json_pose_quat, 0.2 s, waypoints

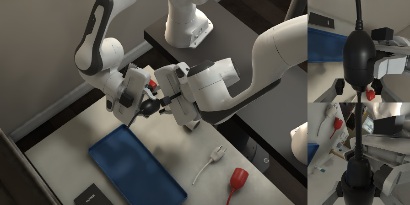R 494 -53 214, -21 98 3, -54 -14 83, 49. L 452 -53 194, 69 -47 -55, -17 -85 50, 52. Camera 900 482 1393, -31 -39 -86, -76 65 -2
{"right": {"position": [0.494, -0.053, 0.214], "rotation": [0.137, -0.274, 0.641, 0.704], "gripper": 0.049}, "left": {"position": [0.452, -0.053, 0.194], "rotation": [0.276, 0.880, 0.021, 0.385], "gripper": 0.052}}

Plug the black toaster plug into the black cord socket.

{"right": {"position": [0.495, -0.051, 0.213], "rotation": [0.136, -0.281, 0.644, 0.698], "gripper": 0.039}, "left": {"position": [0.435, -0.041, 0.208]}}
